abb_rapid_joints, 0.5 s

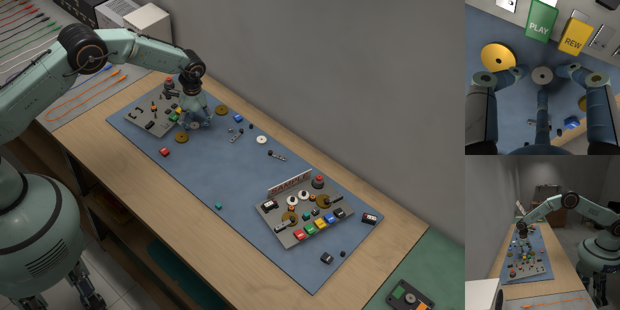R joints 101 60 68 7 52 -15, -133 -629 884, 1 -1 -100, 0 -100 1, 44, tips 0 -30 146, 26 15 147, -26 15 147. Torso joints 310. Base. Camera -1004 109 2085, 43 -47 -77, -72 -70 2
MoveAbsJ [100.8,60.5,68.1,6.9,52.2,-15.2], vmax, fine, tool0;
g_MoveTo 43.9;
Set_thumb [0.0,-30.0,146.5];
Set_index [25.9,14.9,146.6];
Set_middle [-25.9,15.2,146.7];
Set_torso [310.0];
Set_base [0.0,0.0,0.0];

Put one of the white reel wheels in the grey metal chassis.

MoveAbsJ [100.7,61.7,67.9,7.0,51.3,-15.2], vmax, fine, tool0;
g_MoveTo 43.7;
Set_thumb [0.0,-29.4,146.7];
Set_index [25.6,15.3,146.5];
Set_middle [-25.9,15.3,146.6];
Set_base [-0.1,0.0,0.0];
